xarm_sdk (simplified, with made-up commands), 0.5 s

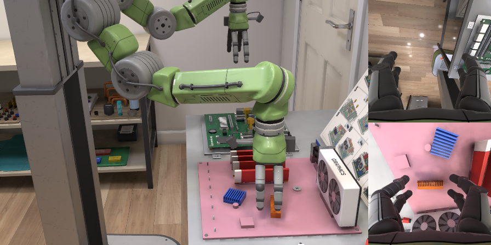R 476 -354 47, 3 0 -100, 10 100 1, 81, tips 18 -49 146, 18 48 146, -18 48 147, -18 -48 147. L 435 355 169, 0 0 -100, 13 -99 0, 126, tips 18 74 147, 18 -74 147, -18 -74 147, -18 74 147. Base. Camera 368 -1186 588, -8 91 -41, 100 7 -4
right.set_servo_cartesian([475.6, -354.0, 46.5, 179.7, 1.4, 174.4])
right.set_gripper_position(544)
right.move_thumb(18.4, -48.5, 146.4)
right.move_index(18.4, 48.2, 146.5)
right.move_middle(-18.4, 48.5, 146.8)
right.move_ring(-18.4, -48.4, 146.6)
left.set_servo_cartesian([435.5, 355.1, 168.8, 180.0, 0.2, 7.6])
left.set_gripper_position(850)
left.move_thumb(18.4, 74.0, 146.6)
left.move_index(18.4, -74.1, 146.5)
left.move_middle(-18.4, -74.1, 146.5)
left.move_ring(-18.4, 74.1, 146.5)
base.move(0.0, 0.0, 0.0)

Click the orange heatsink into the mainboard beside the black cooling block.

right.set_servo_cartesian([475.8, -352.4, 44.1, 179.9, 1.6, 174.6])
right.set_gripper_position(542)
right.move_thumb(18.4, -49.2, 147.0)
right.move_index(18.4, 48.5, 146.5)
right.move_middle(-18.4, 48.5, 146.9)
right.move_ring(-18.4, -47.5, 146.7)
left.set_servo_cartesian([435.1, 355.3, 168.8, 179.9, 0.2, 7.6])
base.move(0.1, 0.1, 0.0)
